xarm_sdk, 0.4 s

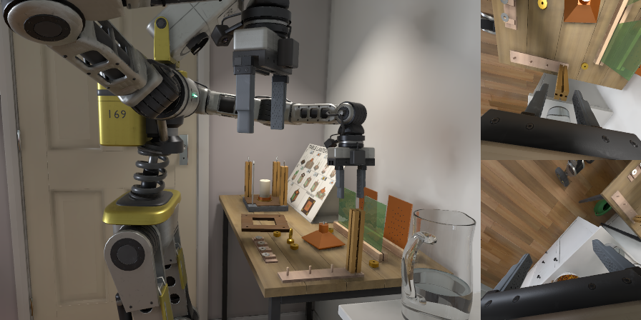R 268 -442 1182, 0 0 -100, 44 90 0, 110. L 529 -70 990, 2 -13 -99, 98 18 -1, 45. Base. Camera 232 -939 1199, 1 99 -14, 100 0 2
right.set_servo_cartesian([268.1, -442.5, 1182.3, -180.0, 0.1, 153.7])
right.set_gripper_position(850)
left.set_servo_cartesian([529.1, -69.9, 989.8, -179.5, 7.5, 100.3])
left.set_gripper_position(345)
base.move(0.0, 0.0, 0.0)

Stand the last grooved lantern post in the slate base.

right.set_servo_cartesian([268.1, -442.3, 1182.7, -180.0, 0.0, 153.7])
left.set_servo_cartesian([540.3, -95.6, 989.0, -179.9, 7.9, 100.8])
